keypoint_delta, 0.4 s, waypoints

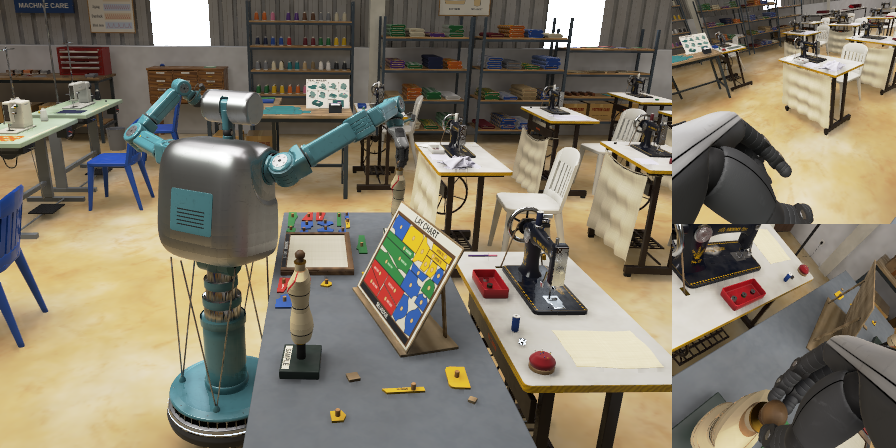R 253 539 2261, -4 98 19, 19 19 -96, 18, tips 14 27 124, 23 61 125, 6 60 124. L -505 445 2633, 55 82 -16, -27 -1 -96, 19, tips 15 -23 124, 16 -71 125, 7 -43 74. Base. Camera 854, 0 33 94, 100 -1 0

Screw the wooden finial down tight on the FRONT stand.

R497499500514499505501501495t500499500i500501500m500501500 L501499500498501496500501504t500500500i500501500m500500500 B500500500
